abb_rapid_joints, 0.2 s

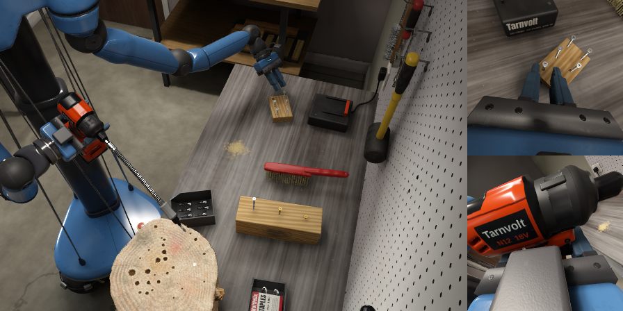R joints -25 29 119 90 -89 1, 355 162 451, -42 91 1, 76 35 -55, 65. L joints 101 41 51 48 -86 96, 128 841 78, 71 22 -67, 30 -95 0, 21. Torso joints 738. Base. Camera 1134 203 1214, -55 24 -80, 42 91 -2
T_ROB_R: MoveAbsJ [-25.3,28.6,119.2,89.8,-89.4,1.1], vmax, fine, tool0;
T_ROB_R: g_MoveTo 65.3;
T_ROB_L: MoveAbsJ [101.0,41.3,50.5,48.0,-86.3,95.9], vmax, fine, tool0;
T_ROB_L: g_MoveTo 20.7;
Set_torso [738.3];
Set_base [0.0,0.0,0.0];

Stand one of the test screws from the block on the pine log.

T_ROB_R: MoveAbsJ [-25.4,28.9,119.6,89.6,-89.7,1.4], vmax, fine, tool0;
T_ROB_R: g_MoveTo 63.7;
T_ROB_L: MoveAbsJ [101.0,41.1,50.7,48.0,-86.3,95.8], vmax, fine, tool0;
T_ROB_L: g_MoveTo 20.2;
